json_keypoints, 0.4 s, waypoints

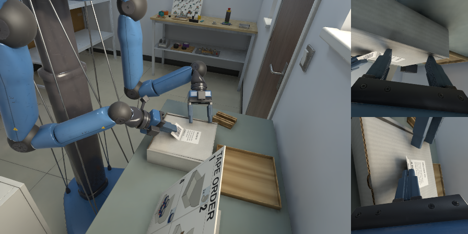R 371 89 88, 52 69 -50, 56 17 81, 0. L 430 211 85, 44 -57 -69, 80 60 2, 70. Base. Camera 688 -462 607, -40 71 -59, 84 53 7
{"right": {"points": [309.0, 6.2, 148.0, 365.7, 87.3, 79.4, 377.1, 90.8, 95.9]}, "left": {"points": [377.1, 278.9, 167.9, 466.6, 238.0, 85.6, 394.3, 183.7, 83.6]}, "base": [0.0, 0.0, 0.000]}

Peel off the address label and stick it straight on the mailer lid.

{"right": {"points": [309.2, 6.1, 147.0, 363.3, 86.4, 74.6, 379.6, 91.5, 98.4]}, "left": {"points": [377.5, 277.3, 162.8, 466.9, 238.0, 79.6, 395.1, 183.1, 77.6]}, "base": [-0.3, -0.2, 0.000]}
